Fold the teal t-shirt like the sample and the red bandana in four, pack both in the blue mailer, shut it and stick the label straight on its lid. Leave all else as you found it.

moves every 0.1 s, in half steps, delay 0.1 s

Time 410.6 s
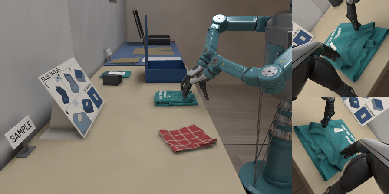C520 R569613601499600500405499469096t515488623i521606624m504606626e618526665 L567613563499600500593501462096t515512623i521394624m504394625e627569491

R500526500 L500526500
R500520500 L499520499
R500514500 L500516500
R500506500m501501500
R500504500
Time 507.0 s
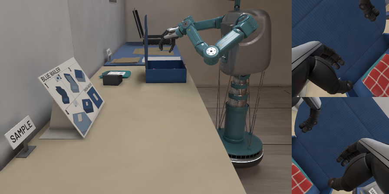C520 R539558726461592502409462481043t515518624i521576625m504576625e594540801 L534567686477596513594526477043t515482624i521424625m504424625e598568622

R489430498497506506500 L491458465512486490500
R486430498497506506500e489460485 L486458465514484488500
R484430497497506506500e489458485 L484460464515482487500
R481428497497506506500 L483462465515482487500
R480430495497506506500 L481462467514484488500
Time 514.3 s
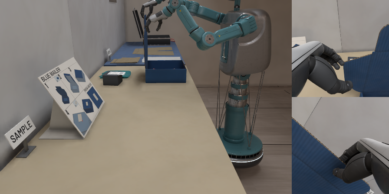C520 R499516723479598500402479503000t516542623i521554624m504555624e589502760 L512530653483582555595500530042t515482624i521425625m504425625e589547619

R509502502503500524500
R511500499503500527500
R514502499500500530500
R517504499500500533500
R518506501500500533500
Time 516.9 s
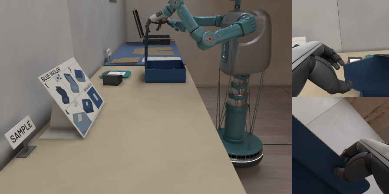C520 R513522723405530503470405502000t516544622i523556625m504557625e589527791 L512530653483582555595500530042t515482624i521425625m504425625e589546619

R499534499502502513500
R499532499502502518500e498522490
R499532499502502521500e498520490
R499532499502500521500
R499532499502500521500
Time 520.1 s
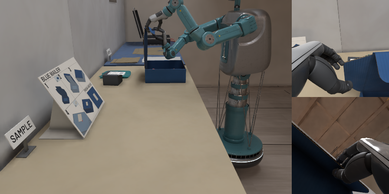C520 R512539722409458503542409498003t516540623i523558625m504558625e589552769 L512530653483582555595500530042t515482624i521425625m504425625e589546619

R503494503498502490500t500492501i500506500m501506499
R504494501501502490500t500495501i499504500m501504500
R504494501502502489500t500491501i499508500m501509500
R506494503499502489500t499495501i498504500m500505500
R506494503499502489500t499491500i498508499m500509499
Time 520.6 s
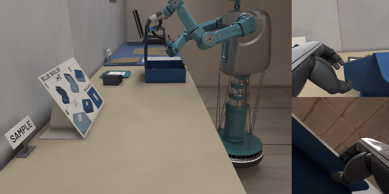C520 R514538722406467503533406498020t516532624i522566625m504567625e589549775 L512530653483582555595500530042t515482624i521425625m504425625e589546619

R510496501499500489500t500495500i498504499m500504500
R521500500499500489500t500493500i499506499m500507500
R533504500499500486500t500495500i499504500
R550510499499500483500t500494500i500505500m500506500e506494532
R561516499498500482500i500503500e507494534
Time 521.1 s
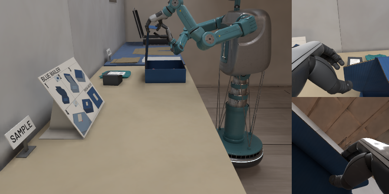C520 R519538722402478504522402499039t515523624i520576625m504577625e589547782 L512530653483582555595500530042t515482624i521425625m504425625e589546619

R550512499496498480500t500497500
R526504502493498478500i500499500m500498500
R512498508490496475500i501497500m500496500
R506496514487496475500i501501500m500501500
R502494521486496474500t501505500i501498501m500499500
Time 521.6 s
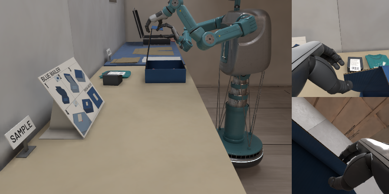C520 R528540723400499502501400505044t515520624i521578625m504579625e591546789 L512530653483582555595500530042t515482624i521425625m504425625e589546619

R501496525486496474500t501511498i500495500m500498499
R503494530486496474500t501517497i500490499m500494499
R503494532486496474500t501511498i500492499m500495499e513482539
R502494537486496474500t499490502i500499501m500496501e515480540
R502494537486496474500i500502501e518482543
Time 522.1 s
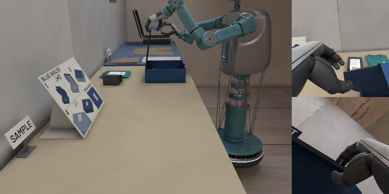C520 R529539730403523497477404517025t516534622i521572625m505576624e594544798 L512530653483582555595500530042t515482624i521425625m504425625e589546619

R500496538485496472500i500503501m499498501e519484542
R500494538486496474500t500494500m499497500
R500494538487496472500i500501500
R499494537487494472500
R497496536486496474500m500497499
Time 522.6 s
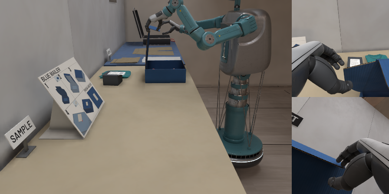C520 R530538740412545488453416527042t515519624i521575626m504575626e599539809 L512530653483582555595500530042t515482624i521425625m504425625e589546619

R497496533486496474500
R497494530485496472500m500500499
R499492528485498472500m500502500e518472525
R497492527486498474500e517472520
R494492527486498474500e518476522
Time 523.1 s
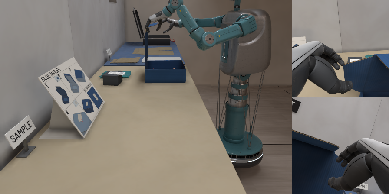C520 R530538748426563478434434535042t515519624i521576626m504574625e605534818 L512530653483582555595500530042t515482624i521425625m504425625e589546619

R493492526486498474500e518478522
R493492526486498474500
R491492524485498472500
R488492525485498472500
R487492526486498474500
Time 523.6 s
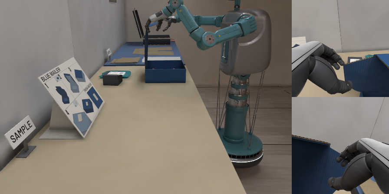C520 R528536754443576467419457541042t515519624i521576626m504575625e609528822 L512530653483582555595500530042t515482624i521425625m504425625e589546619

R486492528485498475500
R486492528485498475500
R486492528486498474500
R483490528486498474500
R482490529486496474500
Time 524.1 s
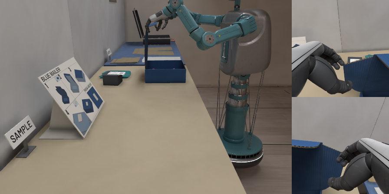C520 R525534761463582456412483544042t515519624i521576626m504575625e611524824 L512530653483582555595500530042t515482624i521425625m504425625e589546619

R479490529488496478500
R475490531489494485500
R469492531494492492500
R463494529500492497500e488490489
R467494521500494500500 Le503498494
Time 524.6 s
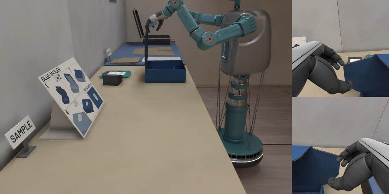C520 R519532768478582447408501539042t515519624i521576626m504575625e609522822 L512530653483582555595500530042t515482624i521425625m504425625e589546619

R477494514500496500500
R489496509
R497502503501500501500
hold
hold
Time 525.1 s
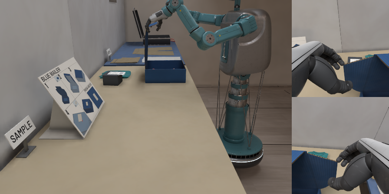C520 R515531771480582447407501536042t515519624i521576626m504575625e607521820 L512530653483582555595500530042t515482624i521425625m504425625e589546618

R493500505 L493500499
R485500508500498500500 L484500497
R476502508499496501500 L476504494500502503500
R471504511500496503500 L470506492500506503500
R468506511500496503500 L466506493500506503500t500499500
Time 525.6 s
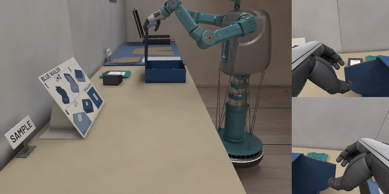C520 R511532772480582446406500535042t515519624i521576626m504575625e606521819 L508531652483582555596501529042t515482624i521425625m504425625e588545619

R468506509500494503500i500498499 L464508495500506503500t500500501
R471508506500494503500t500501500i500499499m500499500 L467514497500506503500t500496500i500503500m500502500
R476510503500494503500t500502500i500498500m500498500 L474514498500506503500t500498500i500502500
R483516498500494503500t500504500i500498500m500499500 L483518504500506503500t500496500i500502500
R488522492500494503500t500502500i500499500m500498500 L489522509499506501500t500493499i500504499m500503499
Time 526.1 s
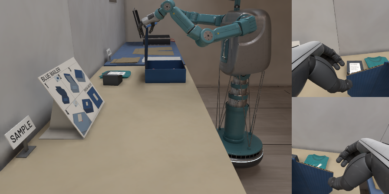C520 R504534774481582445404498529039t515520624i521574625m504574625e602522815 L500534651485581556597502523038t515479624i521427625m504427625e587542621

R491528483t500503500i500498500m500499500 L492530517500504500500t500499500i500501500m500501500
R490532478500496500500t501508498i500495499m500497499 L493534523500504500500t500495499i500504500m500503500
R492532476500494500500t500503500i500496500m500496500 L494532524500506500500t500500501i500500501m500501500
R493528480t500505500m500498500 L495526520t500498500i500501500
R497520486500498500500t499498501i500501501 L498518514t501491498i500506499m500503499
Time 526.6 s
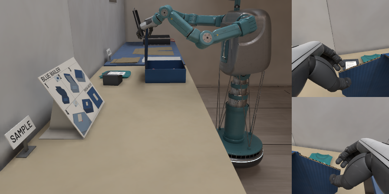C520 R502541769483581444403497525029t516526624i521569625m504570625e600526812 L498542656487581557598502518030t515475624i521430626m504429625e587545624

R499514489t499502500i500496500m500496500 L498512509t500496500i500506500m500504500
R500506494t500503500i500496500 L499508504i500504500
R500504497i500495500m500496500 L500506503i500502501m500503501
Rt500502500i500499500m501500500 Li500501500m500499500
Rt501508498i500495498m500498499 Lt500494499i500505499m500501500
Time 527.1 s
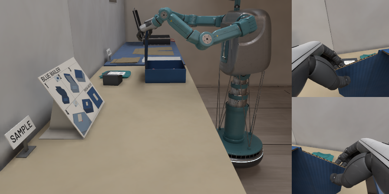C520 R501544767484581444403497524022t515529624i521565625m504566625e599527811 L498544658487582557598503518021t515471624i521435626m504433625e587547625

Rt500503500i500497500m500496500 Lt500497500i500503500m500505500
Rt500502500i500498500m500499500 Lt500496499i500503499m500502500
Rt499497501i500502501m500500501 Lt500501500i500500501m500501500
Rt499500500i500499500m500500501 Lm500502500
Rt500508498i499494498m500497499 Li500499500
Rt500499500i499500500m500499500
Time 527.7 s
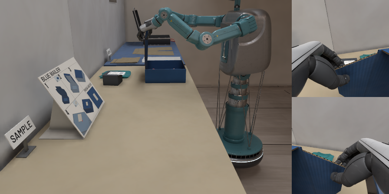C520 R501544767484581444403497524018t515531624i521563625m504565625e599527811 L498544658487581557598503518016t515468624i521438626m504436625e587547625

Rt501505499i500497499m500498499 Lt500499501i500502500m500502500
Rt501510497i500495499m500496499 Lt500498500i500502500m500501500
Rt502519493i500488496m500494497 Lt501491498i500507498m500503499
Rt499497502i500501502m500498501 Lt500498500i500502500m500501500
Rt500497502i500502501m500501501 Lt500493498i500504499m500502499
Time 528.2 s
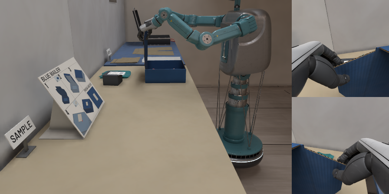C520 R501544767484581444403497524001t516542621i521556623m504559624e599527811 L498544658487581557598503518011t516466624i521441625m504439625e587547625

Rt500503499i500497499m500499500 Lt500490497i500506498m500503499
Rt502514495i500490496m500494498 Lt499500501i500500501m500502501
Lt500503501i500498501m500499501
Rt501513495i499492497 Lt500498499i499502499m500501499
Rt501512495 Lt501487496i499509497m500505498
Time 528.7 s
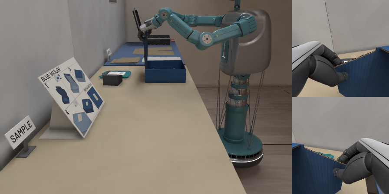C520 R501544767484581444403497524000t516542622i521554624m504558624e599527811 L498544658487581557598503518004t515462624i521443625m504441626e587547625

Rt502513495i499491497m500495498 Lt500500501i500502501m500503500
Rt502515494i500490496 Lt500504502i501497501m500499501
Rt502516494m501494498 Lt501496498i500502498m500501499
Rt502516493i499489495 Lt502485494i499508496m500503498
Rm501493497 Lt502478490i499515494m501509496
